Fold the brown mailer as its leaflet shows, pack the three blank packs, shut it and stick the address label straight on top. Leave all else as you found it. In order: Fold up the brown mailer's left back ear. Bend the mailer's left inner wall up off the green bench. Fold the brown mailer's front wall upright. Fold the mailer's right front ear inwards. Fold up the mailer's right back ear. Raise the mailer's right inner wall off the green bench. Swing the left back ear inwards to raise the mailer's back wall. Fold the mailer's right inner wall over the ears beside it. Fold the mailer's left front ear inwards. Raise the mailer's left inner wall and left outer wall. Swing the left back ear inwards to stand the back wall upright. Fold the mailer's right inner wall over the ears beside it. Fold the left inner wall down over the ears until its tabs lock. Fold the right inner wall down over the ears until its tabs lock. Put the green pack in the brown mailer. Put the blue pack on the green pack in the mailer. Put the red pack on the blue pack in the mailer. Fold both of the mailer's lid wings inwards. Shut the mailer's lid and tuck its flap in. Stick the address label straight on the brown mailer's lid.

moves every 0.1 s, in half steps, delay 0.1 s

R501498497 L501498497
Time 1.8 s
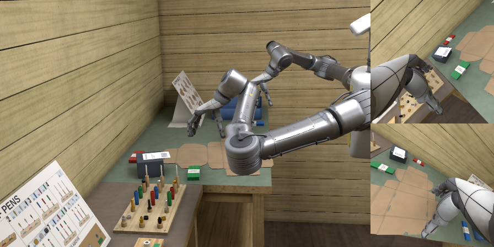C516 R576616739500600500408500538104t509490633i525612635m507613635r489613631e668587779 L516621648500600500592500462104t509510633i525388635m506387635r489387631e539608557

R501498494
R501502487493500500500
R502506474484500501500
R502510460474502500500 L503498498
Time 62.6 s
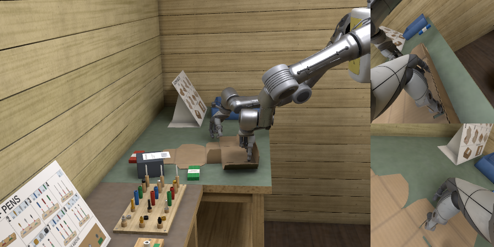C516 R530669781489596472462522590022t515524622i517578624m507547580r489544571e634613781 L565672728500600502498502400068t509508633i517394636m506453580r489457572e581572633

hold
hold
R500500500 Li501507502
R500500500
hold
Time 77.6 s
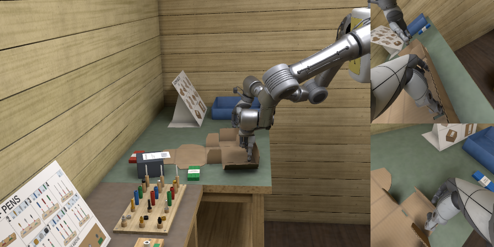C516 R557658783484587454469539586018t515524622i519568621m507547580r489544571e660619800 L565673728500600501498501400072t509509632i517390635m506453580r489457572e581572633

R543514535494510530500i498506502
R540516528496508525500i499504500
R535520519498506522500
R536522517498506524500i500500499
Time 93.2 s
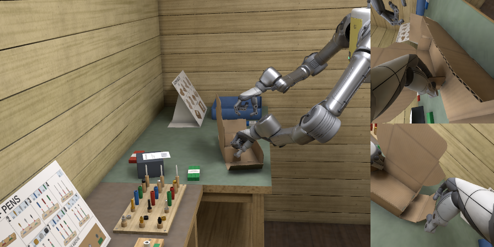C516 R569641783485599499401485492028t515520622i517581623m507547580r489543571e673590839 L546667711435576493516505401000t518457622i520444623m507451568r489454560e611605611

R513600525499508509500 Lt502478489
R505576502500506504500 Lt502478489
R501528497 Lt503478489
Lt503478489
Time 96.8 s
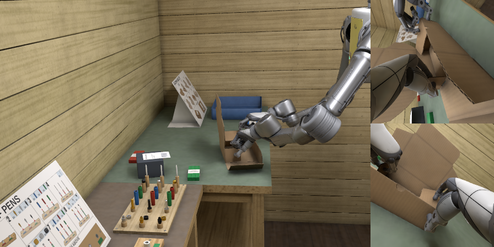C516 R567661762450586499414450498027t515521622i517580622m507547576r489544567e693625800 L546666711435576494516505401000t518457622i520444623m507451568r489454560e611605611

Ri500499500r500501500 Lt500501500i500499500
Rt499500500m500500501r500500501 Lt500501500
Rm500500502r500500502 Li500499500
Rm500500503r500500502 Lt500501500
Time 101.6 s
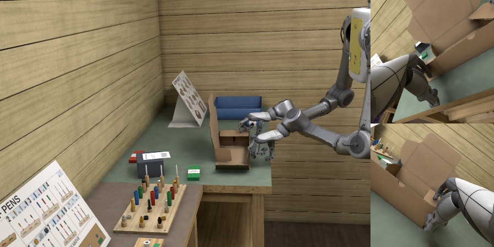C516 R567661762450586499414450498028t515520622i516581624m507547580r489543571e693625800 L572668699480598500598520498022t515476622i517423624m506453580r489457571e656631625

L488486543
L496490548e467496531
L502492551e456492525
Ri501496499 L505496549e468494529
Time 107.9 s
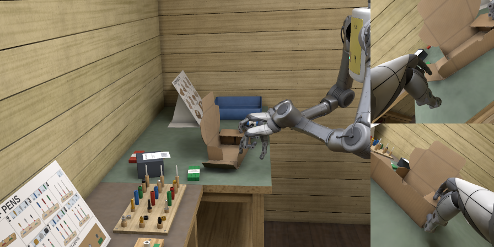C516 R567661762449586499414449498028t515520622i516582623m507547580r489543571e693626800 L562656685480598506593521469048t511493634i516405636m507453580r489457571e642618599

L500538506
L500566511e513516519
L497550514
Ri500495500 L493516515
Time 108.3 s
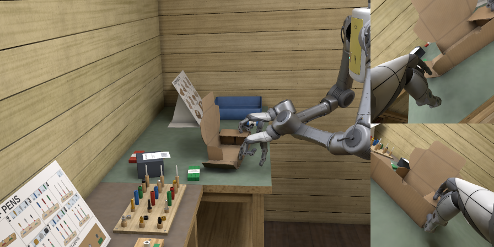C516 R567661762449586499414449498028t515520622i516582623m507547580r489543571e693626800 L562665686481598506593520469047t512493634i516405636m507453580r489457571e643620601

L487500516
L481498513
L476498515
Rt500501500i500494500 L473498519
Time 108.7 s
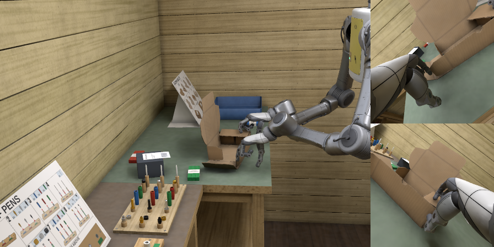C516 R567661762449586499414449498028t515520622i516582623m507547580r489543571e693626800 L558666689480598506593521469047t512493634i516406636m507453580r489457571e641621605

Ri501494500 L474498522i501500499
L477498525
L481498530
L484498532i501498500
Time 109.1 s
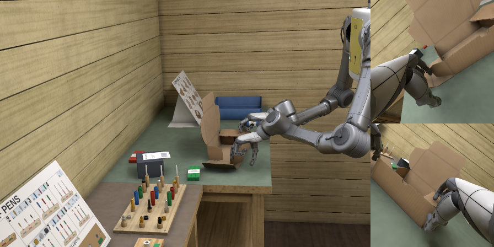C516 R567661762449586499414449498027t515521622i517581623m507547580r489543571e693626800 L552666694480598506593521469046t512493634i516406635m507453580r489457571e636621610

L489498534
L496496536e483500528
Ri500494500 L500494536
L502494535
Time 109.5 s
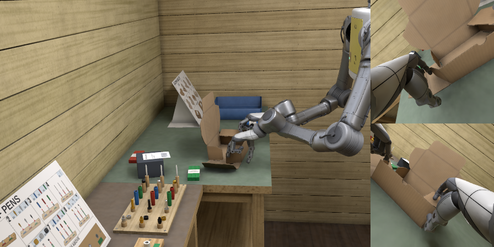C516 R567661762449586499414449498027t515521622i517581623m507547580r489543571e693626800 L550665702480598506593521469047t512493634i516405635m507453580r489457571e633622616

L509494537
Rt500499500 L516492537
L521492535i500501501
L525494533
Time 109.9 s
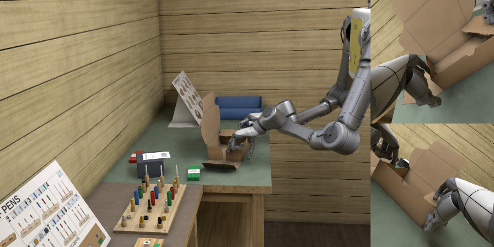C516 R567661762449586499414449498028t515520622i516581624m507547580r489543571e693626800 L552664709480598506593521469047t512492634i516404635m507453580r489457571e632623623

Rt500501500 L527494528
L528496524
L520498514i500502500
hold
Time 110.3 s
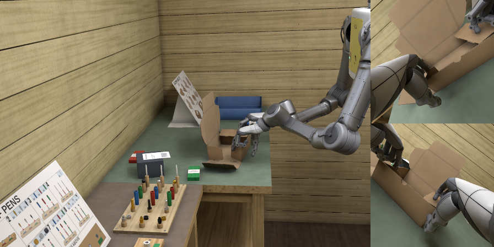C516 R567661762449586499414449498029t515519622i516581624m507547580r489543571e693626800 L558663715480598506593521469047t512493634i516404636m507453580r489457571e634625627

Rt500502500
hold
Li500499500
Rt501503500 L503498503t501497496
L505498507e494498502
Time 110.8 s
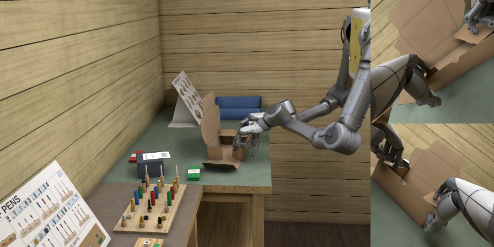C516 R567661762449586499414449498029t515519622i516581624m507547580r489543571e693626800 L558663715480598506593521469047t512492634i516405636m507453580r489457571e635625628

Ri501493499 L503500509t501496495i500499500
L501502508t501495495
L503502508t501495495
R503508501 L503502508t501496495i500499500
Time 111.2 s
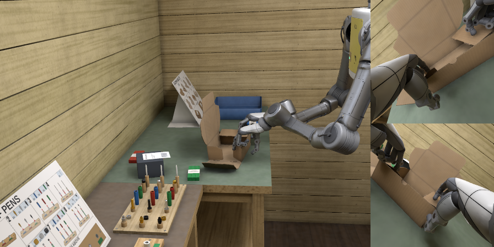C516 R567661762449586499414449498028t515520622i517581623m507547580r489543571e693626800 L558664717480598506593521469042t513486628i516403636m507453580r489457571e634625629

L503504508t501497496
L503504508
L503504508t501498499i501499500
Rt501502499 L503504508
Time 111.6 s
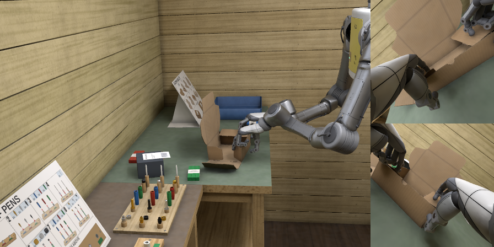C516 R567661762449586499414449498028t515521622i517581623m507547580r489543571e693626800 L559664718480598506593521469038t514482623i515402635m507453579r489457571e634625630

L502504506
L500504504
hold
L500504500
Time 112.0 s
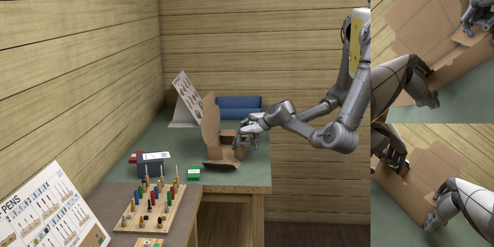C516 R567661762449586499414449498027t515522622i517581623m507547580r489543571e693626800 L558664719480598506593521469037t515480622i516401635m507453579r489457571e634625631

Rt500499500 L499504498t499502504i500504500
L497504499t500494503i501515501m500500499r500500498
Rt500499501 Lt501484500i502527499m500500497r500500497
Lt501477495i502532496m500500497r500500497
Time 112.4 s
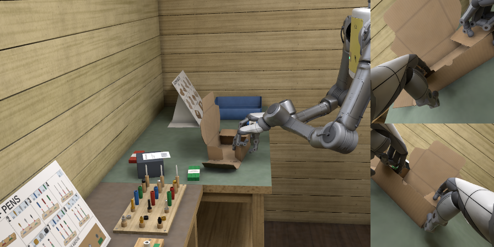C516 R567661762449586499414449498027t515521622i517581623m507547580r489543571e693626800 L558664720480598506593521469029t515477625i517410636m507453577r489457570e634625631

L499502498t501483495m500500497r500500497
Lt499491495i501512497m500500497r500500497
Lt498498497i501504499m500500497r500500497
L501500497t498501499m500500497r500500497
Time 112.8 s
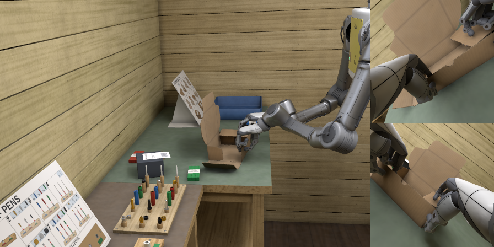C516 R567661762449586498414449498028t515520622i517581623m507547580r489543571e693626800 L558665720480598506593521469000t519457620i518435633m507453573r489457566e634625631

L499500498t497501500m500500497r500499497
Lt499493497i500505496m500499497r500499497
L499498498t500490496i502507486
Lt500500503i499494495m500500511r500501509
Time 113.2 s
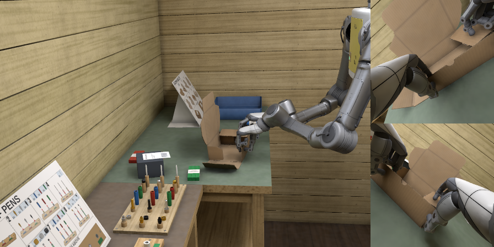C516 R567661762449586499414449498028t515520622i517581623m507547580r489543571e693626800 L557665719480598506593521469000t519458619i519436631m507453569r489456562e633625631

Li500504493m500500513
Lt499505502i501511496m500500509r500500507
Lt500500499i503517494m500499501r500499499
Lt500494496i504520492m500499498r500500497
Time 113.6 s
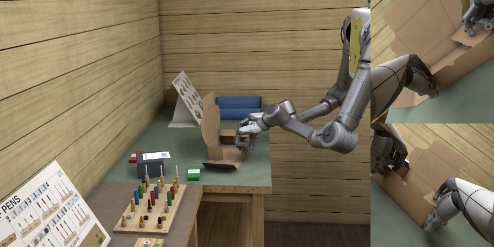C516 R567661762449586498414449498028t515520622i517581623m507547580r489543571e693626800 L557664719480598506593521469000t518460622i519437625m507454577r489457571e633625631

Lt500492497i502515493m500500497r500500497
Lt500493498i499513494m500500497r500500497
Li499511495m500500497r500500497
L504502499i502509496m500500497r500500497
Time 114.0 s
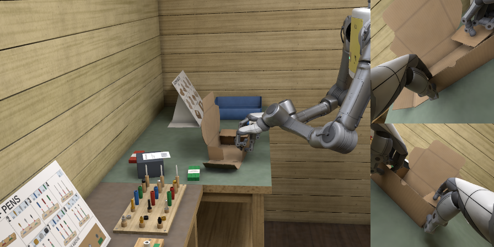C516 R567661762449586498414449498030t514519622i516581624m507547580r489543571e693626800 L557665719480598506593521469000t518462622i519441624m507453573r489456567e633625631

Rt501503499 L508502499500498500500t501493498m500500497r500499497
L513500500500494500500t501494498i500508496m500499497r500499497
Rt501504500 L519500499500488500500t501495498r500499497
Rt501505500 L525500499500486500500t501496498i501507497m500499498
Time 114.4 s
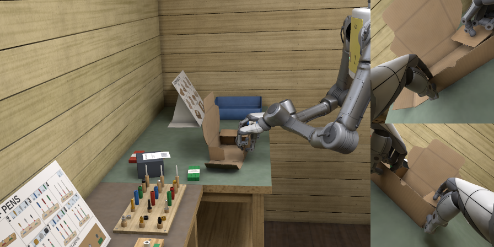C516 R567661762449586499414449498030t514518622i517581623m507547580r489543571e693626800 L559664719480598506594521473000t518462622i519441624m507453569r489455563e634626632

Ri500493499 L530500502500484500500i501506497m500499499r500499498
Rt501506499 L530500502500482500500t501494498
L529500502500482500500r499498499
L524500502498484501500t501493498i501507497
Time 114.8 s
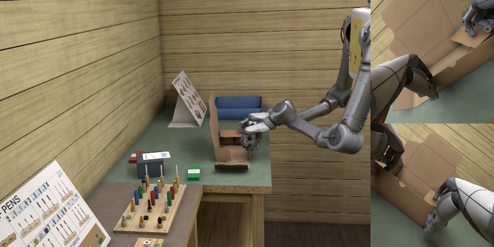C516 R567661762449586498414449498028t515520622i517580623m507547580r489543571e693626800 L564664719480598504597520485000t518462622i519441624m507451568r489454561e641628636

Rt501505500 L520500501498488501500e512504515
Ri500495500 L513500501500492500500
L506500500
Ri500496500 Lt501495498
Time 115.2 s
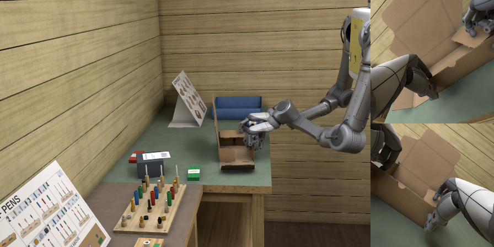C516 R567661762450586498414450498026t515521622i517579623m507547580r489543571e693626800 L568664720480598502598520493000t518462622i519441625m507451568r488453560e644630639

Li501507497
hold
Ri500497500 Lt501497499i501505498
Lt500499500i500501500
Lt500501500i500499500
hold
R502498499500500500500t500503500i499498501 Lt500501500i500500499
Lt500502500i500500499
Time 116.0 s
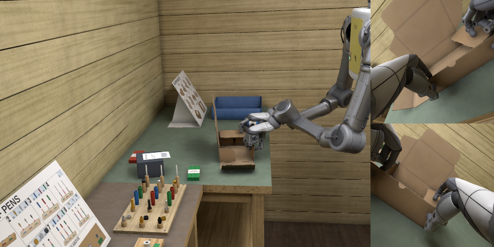C516 R567661762449586498414449498026t515522622i517580623m507547580r489543571e693626800 L568665720480598502598520493001t518463622i519439625m507451568r488453560e644630640

Rt500502500 Lt499504500i499497500
Rt500501500 Lt499507500i499491499m500501504r500502504
Ri499499500 Lt498510500i498486498m500502507r500501505
Li499487498m500502508r500501506
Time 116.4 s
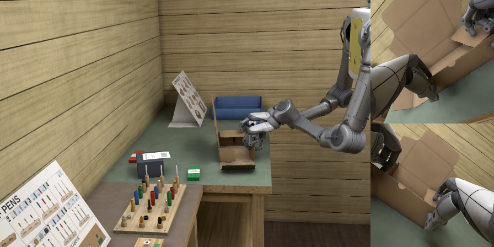C516 R567661762449586498414449497025t515522622i517579624m507547580r489543571e693626800 L568665720480598501598520492007t517467622i518434625m507452569r488454561e644630639

Rt500500499i499500500 Li499491498m500500507r501501506
Rt500499500 Lt500500501m500500503
Rt500498500 Lt500498501i500499500m499500503r500502504
R500506500 L499500498i500502500m499499504r500501502
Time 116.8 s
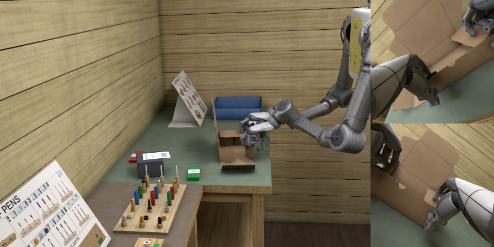C516 R567661762449586498414449498025t515522622i517580624m507547580r489543571e693626800 L568664720480598502598521492021t516474622i517420622m507454577r489455569e644630639

R497512503i500500499 L497502499t500499500i500503501m500499505
R497516503501500497500 L495504498i500504501m500499505
R499514503500500496500i499501500 Li500505501m500499505
L495504498
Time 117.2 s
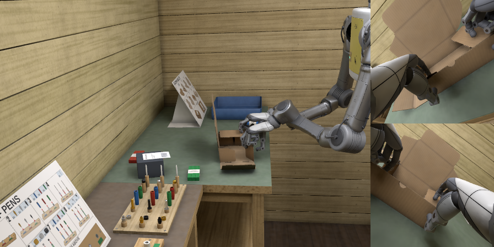C516 R567662762449586499414449497027t515521622i517580622m507547580r489543571e693626799 L567664720479598502598521492018t516472623i517422623m507453578r489456571e644630640

Ri499500502 L496502500i500504500m500499505
L496498500m500499505
Ri499500503 L496488500
Ri499500503 L497476499i500502499
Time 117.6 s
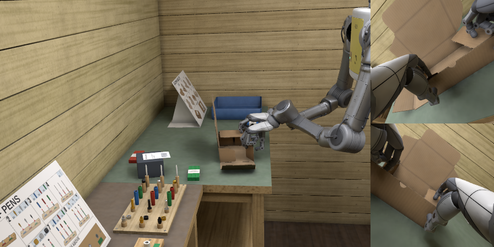C516 R567662762449586498414449497027t515521622i517581622m507547580r489543571e693626800 L567664720479598501598521493016t516472622i517426624m507453581r489456571e643629640

L500462500i500500499m500500499
Ri499499502 L497458497495510504500m500500498
Ri499499502 L491462493483532511500i500499500m500501498
L486468486476548515500m500500498e443474438
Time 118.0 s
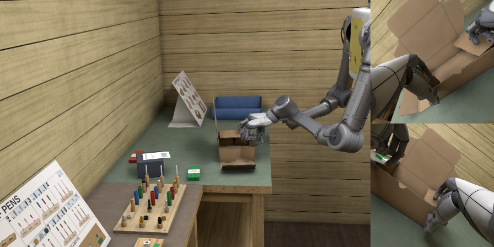C516 R567662762449586498414449497028t515521622i516582623m507547580r489543571e693626800 L566657719478598501597521489017t516473622i518427623m507453583r489456571e642629639

Ri499498502 L483474483474554516500e437466427
L479482484471554515500m500500499e438460431
Ri500498501 L476490486471554515500e438454436
Ri500498501 L474500486471556515500e438450436
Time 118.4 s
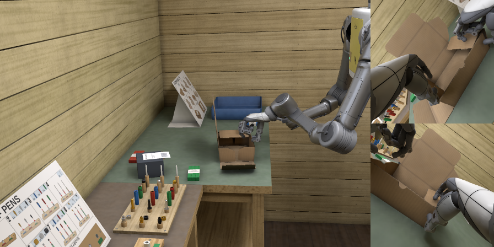C516 R567662762449586499414449497028t515521622i516582624m507547580r489543571e693626800 L562651716466594492583526450017t516473622i518426623m507453581r489456571e630622626

Ri500497501 L471506485474556516500e439444437
L468510484474554516500
Ri500497501 L468512482473554514500
L468512482471556515500
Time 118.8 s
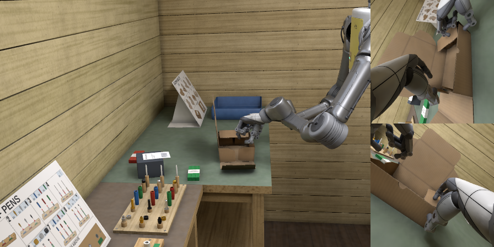C516 R567662762449586499414449497028t515521622i516582624m507547580r489543571e693626800 L555652713450586489552520417017t516473622i518426623m507453580r489456571e617611614

Ri500497500 L466512483471556515500
L471508485478544510500
L484502491489524504500
L497500497
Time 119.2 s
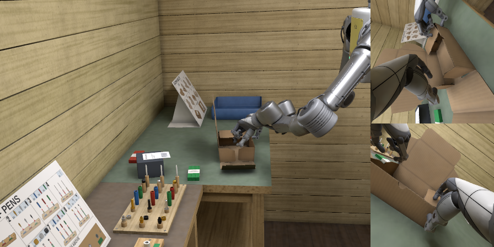C516 R567662762449586499414449497028t515521622i516582623m507547580r489543571e693626800 L548654710438578494516505401017t516473622i518426623m507453580r489456571e605597606

Ri500497501
hold
L494510500t501496500i500502501
Ri500496500 L477534502500498500500t501495500i500504501
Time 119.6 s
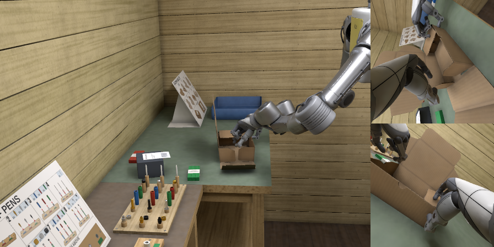C516 R567662762449586499414449497028t515521622i516582624m507547580r489543571e693626800 L547654710438578495512504401017t516473622i518426623m507453580r489456571e604596606

L467546504t501495500i501505500
L472542504t501495500i501506500
Ri500495501 L481532501t501495500i501506500e502512516
L489520500t501495500i500505500e502508510
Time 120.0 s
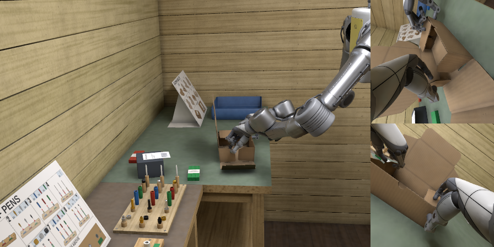C516 R566662762449586499414449497028t515521622i516581623m507547580r489543571e693626800 L541662710438578494513504401008t517467623i518431624m507453580r489456571e605599610

L494510500t501495500i500506500e501504508
Lt501495500i501506500e501502504
Lt501495500i501506500
Ri500495500 Lt501495500i501506499
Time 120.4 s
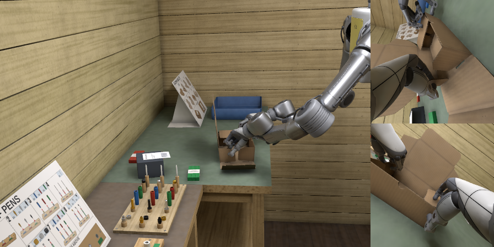C516 R567662762449586499414449497028t515521622i516582624m507547580r489543571e693626800 L540665710438578495513504401000t518460623i519439624m507453579r489456571e605600612

Lt500497499i500503498
Lt501489495i502511493m500500498r500500498
Lt502481490i504518488m500500497r500500497
Ri500495500 L502502499t503478489i505521486m500500497r500500497
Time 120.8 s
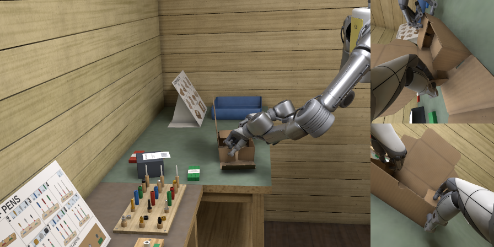C516 R567662762449586499414449497028t515521622i516581624m507547580r489543571e693626800 L539665710438578495513504401000t518457622i520442624m507453578r489456570e605600612

Lt502478489m500500497r500500497
L500500496500498500500t502479490i505522486m500500497r500500497
Lt502480490m500500497r500500497
Lt502480490m500500497r500499497
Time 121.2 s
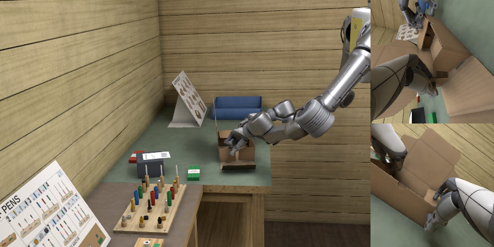C516 R567662762449586498414449497028t515521622i516581624m507547580r489543571e693626800 L540665711438578495513504401000t519456622i519441624m507453574r489456566e605601612

Lt502480490m500500497r500499497
L499502496t502480490m500500497r500499497
Ri500495499 L500504496t502480490m500500497
L502506495t502480490m500499498r500499498
L505510496t502480490m500499498
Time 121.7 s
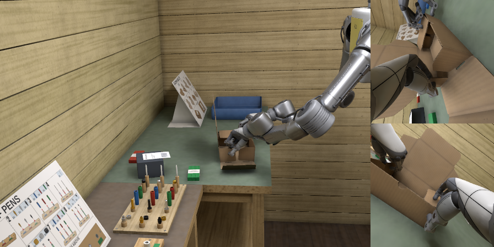C516 R567662762449586498414449497028t515521622i516582623m507547580r489543571e693626800 L540665711438578495513504401000t519456622i519441624m507453570r489455562e606601612

R501512504i500494500 Lt502480490m500499499r500499499
Lt502480490
R501514504 Lt502480490
R501516504 Lt502480490
